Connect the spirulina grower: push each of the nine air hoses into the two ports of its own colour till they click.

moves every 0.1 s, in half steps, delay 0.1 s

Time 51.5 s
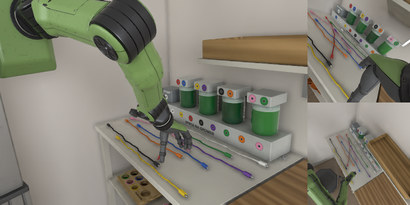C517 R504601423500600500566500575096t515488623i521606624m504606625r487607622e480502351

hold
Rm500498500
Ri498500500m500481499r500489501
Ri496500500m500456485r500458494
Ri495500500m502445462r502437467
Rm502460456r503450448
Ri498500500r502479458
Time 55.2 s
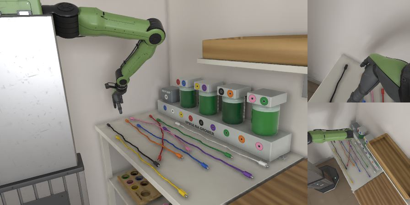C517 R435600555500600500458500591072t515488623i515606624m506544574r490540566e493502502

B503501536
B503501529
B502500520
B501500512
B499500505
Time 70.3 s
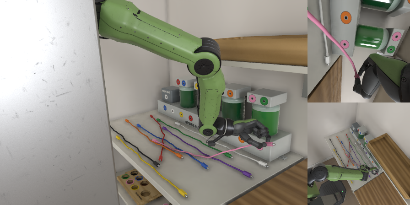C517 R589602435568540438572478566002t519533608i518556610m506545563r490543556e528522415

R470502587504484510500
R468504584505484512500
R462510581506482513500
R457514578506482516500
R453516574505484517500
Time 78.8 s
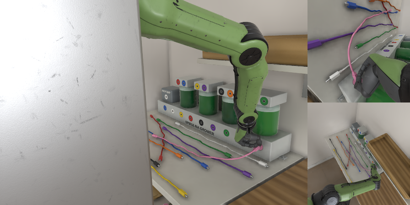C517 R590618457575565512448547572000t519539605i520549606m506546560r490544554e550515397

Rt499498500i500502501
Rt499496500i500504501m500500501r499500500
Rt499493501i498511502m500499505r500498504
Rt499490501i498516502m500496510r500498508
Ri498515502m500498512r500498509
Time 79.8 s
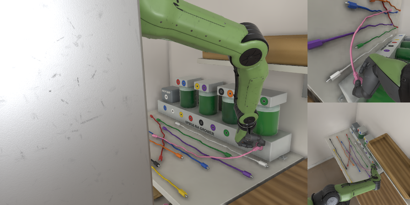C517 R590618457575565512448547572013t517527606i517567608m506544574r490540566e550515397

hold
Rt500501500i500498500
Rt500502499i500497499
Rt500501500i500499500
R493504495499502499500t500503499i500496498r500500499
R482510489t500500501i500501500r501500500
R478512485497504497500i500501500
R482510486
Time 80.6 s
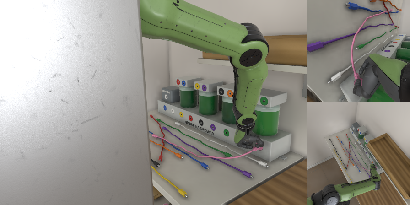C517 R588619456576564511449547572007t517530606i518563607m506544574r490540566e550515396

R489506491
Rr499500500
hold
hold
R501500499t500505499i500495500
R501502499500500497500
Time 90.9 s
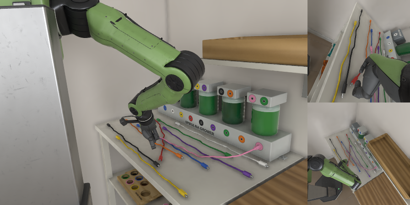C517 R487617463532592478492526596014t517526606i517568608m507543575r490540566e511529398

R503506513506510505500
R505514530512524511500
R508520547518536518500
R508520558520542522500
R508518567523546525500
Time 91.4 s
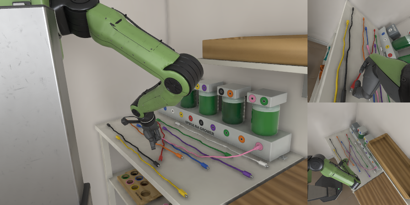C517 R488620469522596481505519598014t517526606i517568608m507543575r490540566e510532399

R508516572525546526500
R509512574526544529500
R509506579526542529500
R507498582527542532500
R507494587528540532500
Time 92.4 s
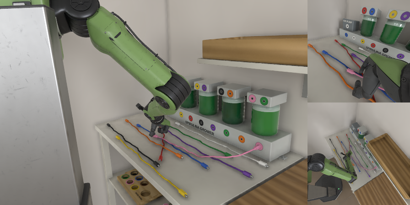C517 R490621509469591528569501573014t517526606i517568608m507543575r490540566e504545413

R502498510503504504500
hold
hold
R495512518501500498500
R492526534504500497500
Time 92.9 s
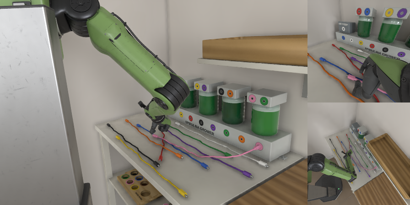C517 R490620513467588533572502569014t517526606i517568608m507543575r490540566e504546414

R489538535
R490542524
R494532512500498500500
R498518504t500504500i500496500
R500508500i500495500
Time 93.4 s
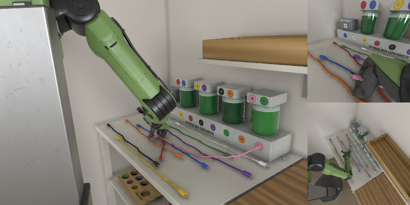C517 R488629519467588534572500570014t517526606i517568608m507543575r490540566e494556419

R500504500t501504500i501495500
Ri501495500
Rt500502500i500495500
Rt500502500i500495500
Rt500503500i501495500
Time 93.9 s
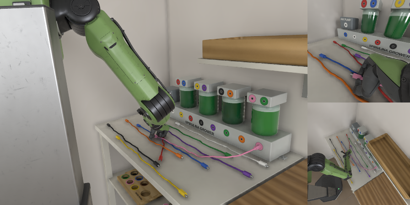C517 R488630519467588534572500570005t518531606i518560608m507543575r490540566e493556419

Rt500499500i500499500
Rt500507497i501493496m500500498r500500499
Rt501514493i502487492m500500497r500500497
Rt502519490i504483489m500500497
Rm500500497r500500497
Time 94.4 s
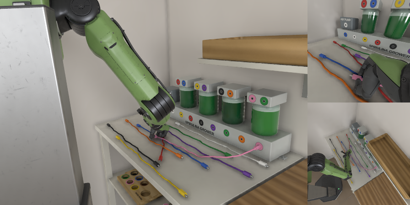C517 R488630519467588534572500570004t517532607i519558608m507543573r490540565e493556419

Rt503520488i503483489m500500497r500500497
R498500499m500500497r500500497
R494496495500498500500i504483489m500500497r500500497
R488492489500496500500
R479492476500492500500m500500497r500501497
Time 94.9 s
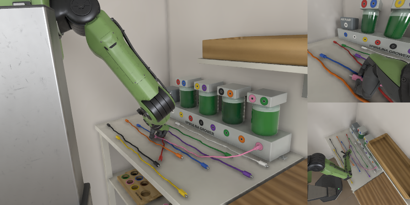C517 R488630519467588534571500570003t517532608i519557608m507543568r490540560e493556419

R467494463500486500500
R458498454500482500500m500500497r500501498
R456502450500482500500
R462506456500486500500m500501498r500501499
R471508465500490500500
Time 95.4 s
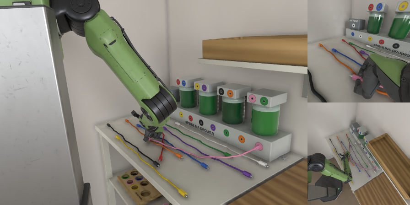C517 R479629509464588529562500578003t517532608i519556608m507543564r490541557e493554411

R482508477500494500500
R490508488t502516491i503487493r500501499
Rt501506497i501495498r499500500
R499502497500500500500t500499500i500501500r500499500
Rt500497500i500502500r500499501
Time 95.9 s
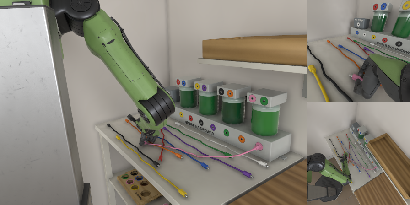C517 R475631504462588527558500582004t517532608i519557608m507544563r490543556e492554407

Rt500496501i500503500
Rt500495500i500504500
Rt500499500i499504500m500500501
Rt500501499i499504500m500499505r500499504
R499500502t500502499m500498507r500499505
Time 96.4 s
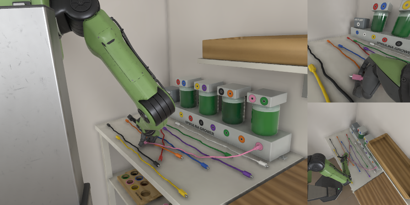C517 R475631504462588527558500582011t517527608i518561608m507544563r490542557e492554407

R496504503t501502498m500499507r500499506
R496508503m500500506r500500505
R496508503r500500504
Rr500500503
R498504499
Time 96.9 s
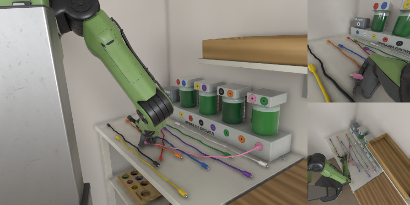C517 R474632505462588527558500582008t518530606i518563607m507543573r490540564e491555407

Rt500504500i501497501m499501501
Rt500505500i501496500
Ri501496500
Rt500503500i500498500
Rt500502498i500496498m500500499r500500499
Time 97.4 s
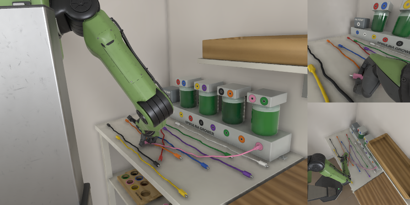C517 R474632505462588527558500582004t518533607i519561608m506544574r490540566e491555408

Rm500500498
Rt500502498m500500497r500500498
Ri500495499
Rt500503499i501495499m500500498r500501498
Rt500504498i501494498m500500498
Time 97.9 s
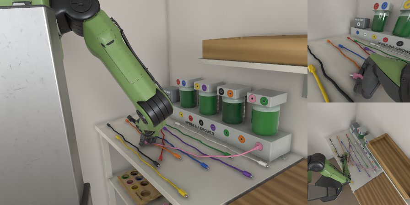C517 R474632505462588527558500582003t518534606i518560607m506544571r490540563e491556408

R498506495t500505498
Rt500506497i501493497m500500498r500500499
Rt500507497
Rt501507497i502492497r500500498
Rt501508496i502491496m500500499
Rt501509496
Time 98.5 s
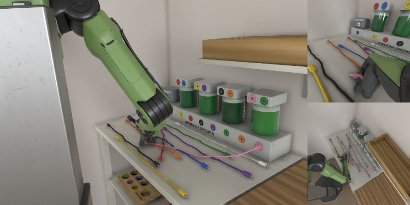C517 R474632505462588527558500582002t518534606i519559607m506544568r490541561e491555408

hold
R499502497t500510495i501490495m500500499
R500492496t500511495i501489495
R505480496498500499500t501512494
R516468495497500496500t501513493i502488494
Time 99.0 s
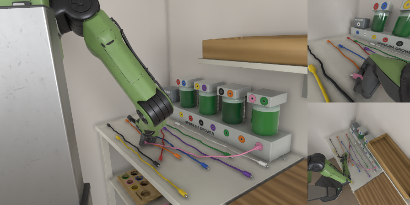C517 R474631505462588527558500582002t518534606i518559607m506544567r490541560e491555407

R533460492493502492500i502487493m500500499r500501499
R558462487487504486500i502488493m500501498r500501498
R580466485483506480500m500501497r500501497
R590468483483508476500
R591464484482510473500m500500498r500501498
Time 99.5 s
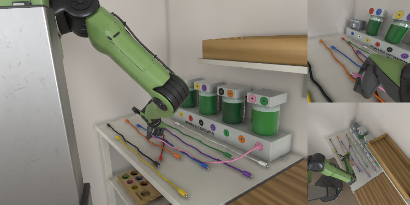C517 R487622502472594520560501580002t518535606i518558608m506545565r490542558e505544409

R591460488485512472500
R588456491486514470500t501513493i503487492
R582448493489518469500
R576444492493522470500t501515492i503486491
R567446483497532471500t501517490i503483489
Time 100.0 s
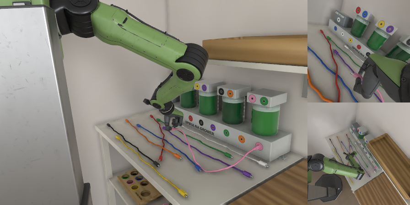C517 R511611498499600509569494572002t518535606i518558608m506545563r490543556e520524419

R561452468502540474500t502519489i504482488
R560462452506546476500
R564472441506548476500t502519488i503481487
R568480434508548475500t502520488m500500501r500500501
R570482433510548476500t502520487i504480486
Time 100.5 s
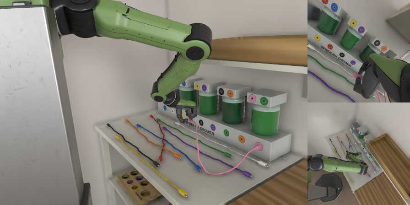C517 R530600489524597506587475543002t518535606i518558608m506545563r490543556e525512425

R570478433514546473500t502521487
R567474435516544472500t502521486i504479485
R567470440517544471500
R565470443518542469500t502522486i504478484
R565466452519540467500t502521486i504479484r500500499
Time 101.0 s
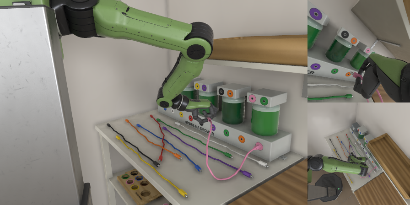C517 R549594471549587504587451500001t518535606i519559608m506545564r490543557e525512422

R565464461519540467500t502521487m500500499
R563462474519540467500t502518489i504481486
R560460484519540467500t501514492i503485490m500501498r500501498
R562456498520540470500t500511494i502487492
R565452509519540472500
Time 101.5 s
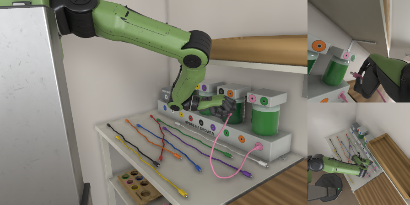C517 R567584462572569495562432460001t518535606i518559609m506545563r490543556e523518422

R559460517512538481500t501511494r500499501
R548472520507534495500t501514493i503485490m500500501
R533484519504526502500t501516491i504483488
R522490514503516504500t502519489i504481486
R510496507501508503500t502521487i504479484
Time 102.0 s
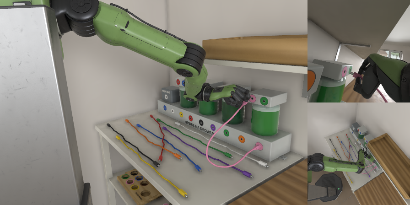C517 R581575465576561477536431437002t518535606i519559609m506546563r490543556e519526432

R504498502t503523485i506477482
R500500500500500500500
Rt502519489i505481486m500500499r500501499
Rt501515492i504484489m500500498r500501498
R502498501492500507500t500511495i503487492r500501499
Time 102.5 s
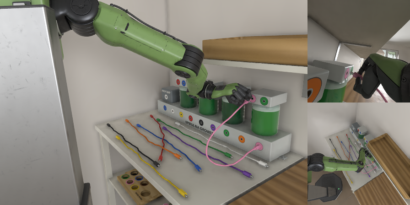C517 R583575466574562475535432435002t519535606i518558608m506546563r490543556e519527434

R507498504481500515500t500511494
R509498505483498516500m500500501r500500501
R506500505
R506500505498500504500
R505500503502500501500
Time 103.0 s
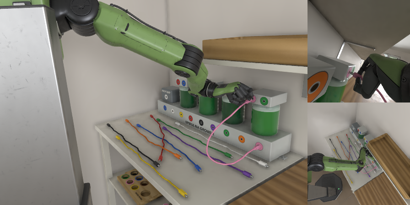C517 R584575467568566469541429442002t518535606i518558609m506546562r490544555e519526435

R505500503502500501500
R505500503502500501500
R504500505i503487491r500499500
Rt501515492i503485489
Rt502517490i504482487
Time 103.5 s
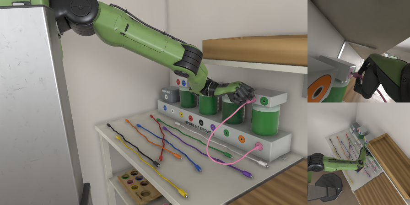C517 R585575467568567469542431441002t518535606i518558608m506546562r490544555e519527436

Rt502520488i504480485
Rt503522486i505478482
Rt503524484i505477481
R502498505t503521487i505479484
R504496506t502518490i504482487
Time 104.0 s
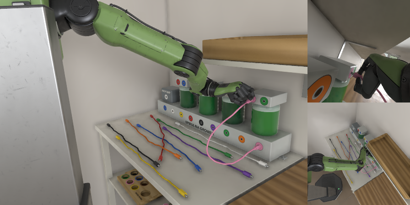C517 R585575467568567469542431441002t518535606i518558608m506546562r490543555e519527436

R503496508502500501500t502516491i504483488
R502494510t502514492i504485489
Rt502513493i503486490
Rt502512494
Ri503487491
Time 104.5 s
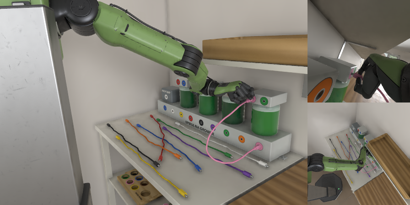C517 R585574468567567469542431441002t517535606i518558608m506546562r490543555e519527437

hold
Rt502511494
R501496507t503518490i504482487m500499501r500500501
R500496509t505524484i506477481
R503496513502498501500i506476480
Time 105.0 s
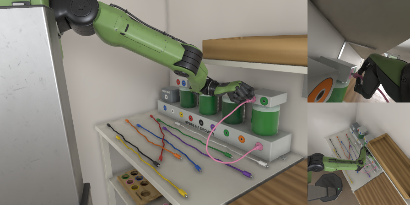C517 R585574468567567469542431441002t517535606i518558608m506546562r490543555e519527437

R505496516504498502500t505525483
R508498520505498503500
R510498521
R510498521504498502500
R509498518t505525482i506475480r500500499
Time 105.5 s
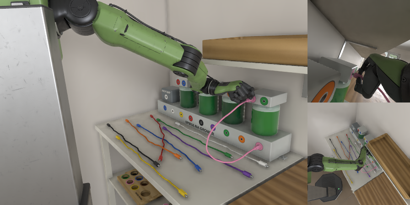C517 R586574469566569470543433439001t516536606i518559609m506545563r490543556e518527438

R504498513500498500500
R501496507496498498500
R498496504
hold
hold
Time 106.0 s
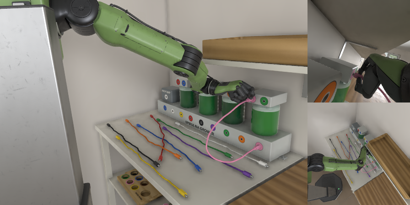C517 R586574469566568469542432440001t516536606i518559610m506545563r490543555e518527438

R497498501500500500500
hold
hold
R498498504
R498498499500500500500
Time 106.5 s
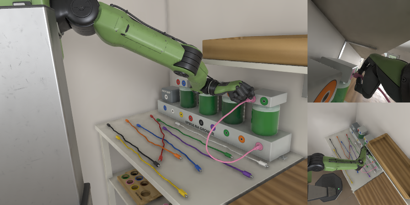C517 R586574469566568469542432440001t517536606i518559610m506545563r490543555e518527438

hold
hold
hold
Rt504523483i506476480
Rt502512493i503487492
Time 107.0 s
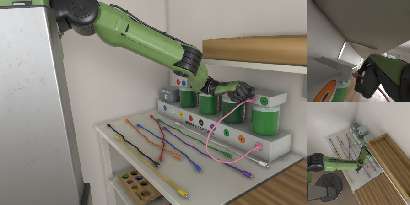C517 R586574469566568468542432440001t517536606i518559609m506545563r490543555e518527438

R499500502t500499500i500500501
Rt500498500i499501500
R501500503t499497500i498503500
Rt500496500i499504499
Rt500496500i499506499m500499503r500499503
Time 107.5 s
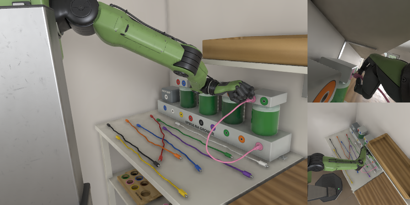C517 R585574469566568469542432440004t517534606i518561610m506545563r490543555e518527438

Ri500503498m500499507r500499505
Ri500501499m500498507r500499505
R494500495499498497500t501499500i500499499m500500506r500499506
R484504487497498496500m500500504r500499505
R480504483496500495500m500501503r500499504
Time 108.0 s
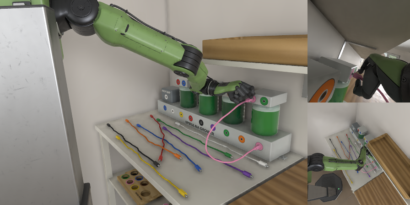C517 R585574468567567469541431441009t517530606i517565608m506543571r490541563e519527437

R481504484497502496500i500499500
R488502489499502497500
Rm500500501r500500501
hold
hold
hold
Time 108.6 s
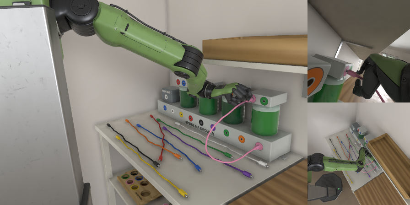C517 R582575465569565467539429442009t518530606i518564608m506543574r490540566e519527434

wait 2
R497498501
hold
R500498500
hold
Rt500501500i500499500
Rt500505500i501495500
R502502496
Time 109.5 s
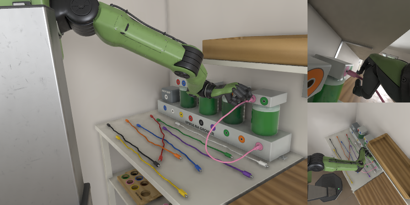C517 R582575465569565467539429442009t518530606i518564608m506543574r490541566e519527435

Ri501495500
R501500498i500495500
Rt500501500i500495500
R502498501t500502500i500495500
Rt500503500i501495499
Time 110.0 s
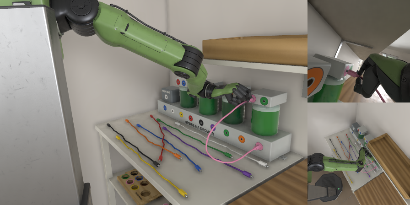C517 R582575465569565467539429442000t517535606i518557608m506543574r490541566e519527434

R502500501t500504500i500499499
R506500505502500501500t501503498i501495497
R512498513504500502500t502508495i502490494m500500497r500500497
R515498519505500503500t502513492i503485491
R517500520507500504500t503514492i503485491m500500497r500500497
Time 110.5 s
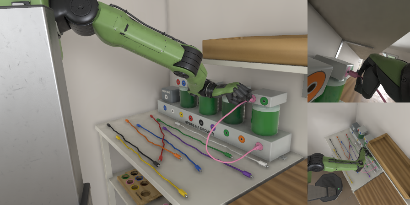C517 R583575466568566468539430440000t516536606i519554608m506543572r490541564e518527435

R518504523506498505500m500500497r500500497
R519508523506498505500m500500497
R518506523m500500497r500500497
Rm500500497r500501497
R519506521m500500497
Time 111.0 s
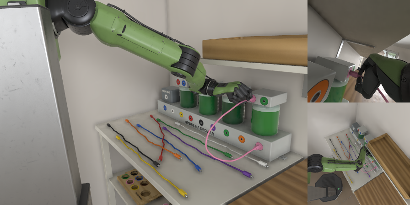C517 R584575467567569471540434437000t516537605i519554607m506544568r490541560e518528437

Rm500500497r500501497
Rm500500497
R513502514497498501500m500501498r500501498
R507498504492498498500
R501496498490498497500m500501499r500501499
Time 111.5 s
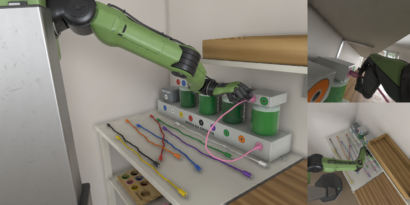C517 R584575467567568471540433437000t516537605i519555608m506544563r490542556e518528437

R498496495492500498500
R498496495494500499500t503513493
R497496496
R498498499
R501500503500500500500
